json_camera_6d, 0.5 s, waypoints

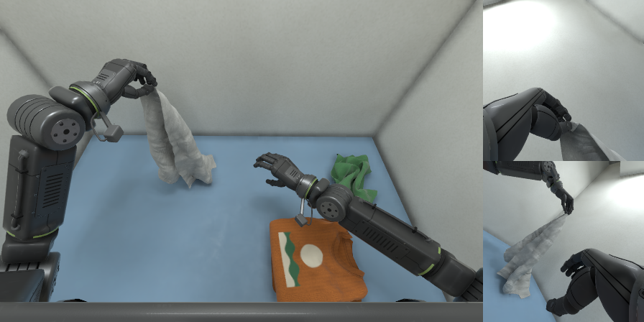R 62 34 610, -54 4 84, -54 -78 -31, 50, tips 13 8 105, 17 70 105, 3 71 105, -11 71 103, -23 72 92. L -200 -164 469, 30 -12 95, -30 93 21, 0, tips 13 -35 103, 18 -47 105, 4 -47 105, -11 -42 102, -23 -44 92. Base. Head 0 54. Camera 1498, 0 -58 -82
{"right": {"position": [0.062, 0.034, 0.610], "rotation": [-0.645, 0.626, -0.438, -0.543, -0.779, -0.314], "gripper": 0.050, "thumb": [0.013, 0.008, 0.105], "index": [0.017, 0.070, 0.105], "middle": [0.003, 0.071, 0.105], "ring": [-0.011, 0.071, 0.103], "little": [-0.023, 0.072, 0.092]}, "left": {"position": [-0.200, -0.164, 0.469], "rotation": [0.907, 0.343, -0.246, -0.297, 0.932, 0.207], "gripper": 0.000, "thumb": [0.013, -0.035, 0.103], "index": [0.018, -0.047, 0.105], "middle": [0.004, -0.047, 0.105], "ring": [-0.011, -0.042, 0.102], "little": [-0.023, -0.044, 0.092]}, "base": [0.000, 0.000, 0.000], "head": [0.000, 0.951]}

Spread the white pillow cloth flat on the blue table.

{"right": {"position": [0.062, 0.034, 0.610], "rotation": [-0.645, 0.626, -0.438, -0.543, -0.779, -0.314], "gripper": 0.051, "thumb": [0.013, 0.007, 0.104], "index": [0.017, 0.070, 0.105], "middle": [0.003, 0.071, 0.105], "ring": [-0.011, 0.071, 0.102], "little": [-0.024, 0.072, 0.092]}, "left": {"position": [-0.200, -0.165, 0.469], "rotation": [0.907, 0.343, -0.246, -0.297, 0.932, 0.208], "gripper": 0.000, "thumb": [0.014, -0.045, 0.099], "index": [0.017, -0.040, 0.102], "middle": [0.004, -0.044, 0.103], "ring": [-0.011, -0.042, 0.102], "little": [-0.023, -0.044, 0.092]}, "base": [0.000, 0.000, 0.000], "head": [0.000, 0.951]}
